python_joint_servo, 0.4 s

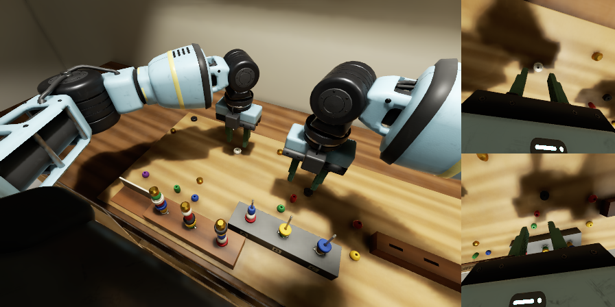R joints 125 11 -93 89 96 -88 79, 495 6 911, -1 0 -100, -2 -100 0, 40. L joints 113 34 -83 83 83 -92 48, 590 207 864, 1 0 -100, 0 -100 0, 40. Torso joints 367. Base. Camera 199 35 1267, 61 30 -74, 45 -90 0
right.servo_j([2.187, 0.196, -1.628, 1.557, 1.670, -1.537, 1.372])
right.gripper.move(0.040)
left.servo_j([1.965, 0.598, -1.448, 1.442, 1.456, -1.603, 0.833])
left.gripper.move(0.040)
torso.move(0.367)
base.move(0.000, 0.000, 0.000)

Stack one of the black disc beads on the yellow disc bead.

right.servo_j([2.117, 0.234, -1.661, 1.455, 1.605, -1.492, 1.234])
base.move(0.000, 0.000, 0.001)
